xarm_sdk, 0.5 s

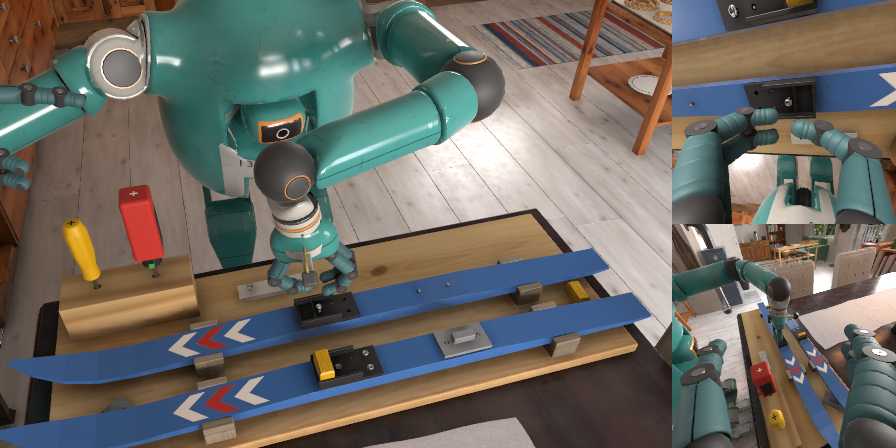R 430 -299 377, 32 89 -33, 94 -35 -3, 126, tips 0 -75 146, 12 74 147, -12 74 147. L 492 -3 100, -9 17 -98, -18 -97 -15, 11, tips 0 16 129, 12 -13 130, -12 -12 130. Base. Camera 1081 -134 740, -73 20 -65, 26 96 -1
right.set_servo_cartesian([430.4, -298.6, 376.5, -174.3, -70.8, 64.1])
right.set_gripper_position(850)
right.move_thumb(0.0, -74.9, 145.6)
right.move_index(11.5, 73.6, 146.7)
right.move_middle(-11.5, 73.6, 146.7)
left.set_servo_cartesian([491.9, -3.0, 99.5, -171.2, 6.6, -9.6])
left.set_gripper_position(77)
left.move_thumb(0.0, 15.7, 129.4)
left.move_index(11.5, -13.4, 130.4)
left.move_middle(-11.5, -12.4, 129.7)
base.move(0.0, 0.0, 0.0)

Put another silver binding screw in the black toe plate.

right.set_servo_cartesian([430.4, -298.7, 376.6, -174.3, -70.8, 64.1])
left.set_servo_cartesian([453.5, -20.2, 90.2, -171.4, 6.5, -29.2])
left.set_gripper_position(78)
left.move_thumb(0.0, 15.1, 129.1)
left.move_index(11.5, -13.7, 129.8)
left.move_middle(-11.5, -14.0, 130.6)
base.move(0.0, -0.1, 0.0)
